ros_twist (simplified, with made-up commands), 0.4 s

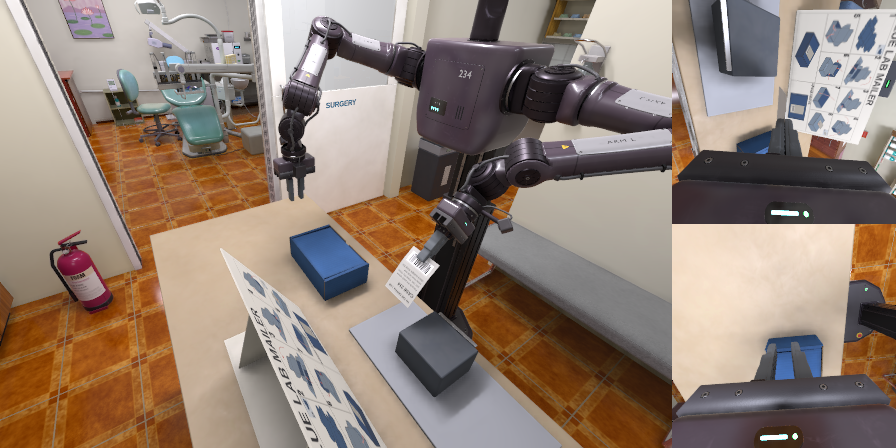R 544 -161 181, 0 0 -100, -100 2 0, 20. L 445 268 210, 70 0 -71, 71 0 70, 0. Base. Camera 880 582 635, -45 -69 -57, -85 53 2

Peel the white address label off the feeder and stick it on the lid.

right_twist: {linear: {x: 0.000, y: 0.000, z: 0.000}, angular: {x: 0.00, y: 0.00, z: 0.00}}
right_gripper: {position: 0.020}
left_twist: {linear: {x: 0.066, y: -0.243, z: -0.011}, angular: {x: 0.02, y: 0.00, z: -0.02}}
left_gripper: {position: 0.000}
cmd_vel: {linear: {x: 0.000, y: 0.000}, angular: {z: 0.000}}
